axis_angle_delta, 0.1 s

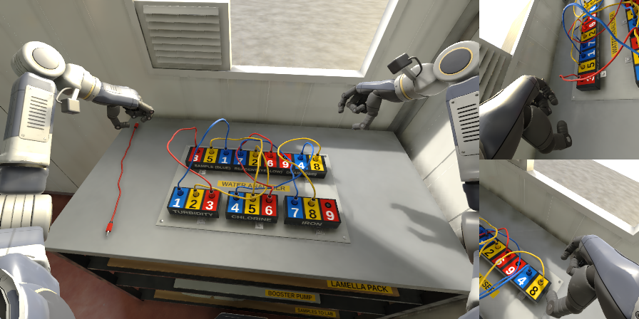R 611 -238 1036, -9 33 -94, 96 27 0, 39, tips 15 10 114, 15 84 116, 6 43 74, -10 41 66, -21 39 60. L 577 351 1001, 14 5 -99, -55 84 -3, 17, tips 17 -24 106, 17 -70 108, 7 -44 74, -10 -41 66, -22 -39 59. Base. Camera 114 8 1387, 68 6 -73, 9 -100 0

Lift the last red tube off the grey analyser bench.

right position: -1.7 0.8 0.2; rotation: -0.01 0.02 1.00 3.0; gripper: 3.9; thumb: -0.1 -0.1 0.0; index: 0.1 0.0 0.0; middle: 0.0 0.0 0.0; ring: 0.0 0.0 0.0; little: 0.1 0.0 -0.1
left position: 1.1 5.4 -0.4; rotation: 0.55 -0.45 -0.71 4.9; gripper: 1.8; thumb: -0.1 0.0 0.0; index: 0.0 0.0 0.0; middle: -0.1 0.1 0.0; ring: 0.0 0.0 0.0; little: 0.0 0.0 0.0
base: 0.0 0.0 0.0
